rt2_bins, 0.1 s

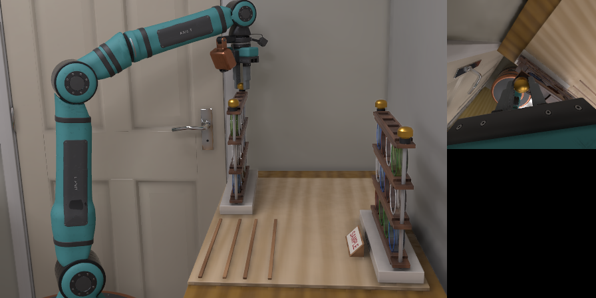R 487 363 321, 0 0 -100, 89 -45 0, 29. Camera 1047 -1423 560, -32 92 -23, 95 33 -3

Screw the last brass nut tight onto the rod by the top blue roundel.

0 128 128 128 128 128 168 153
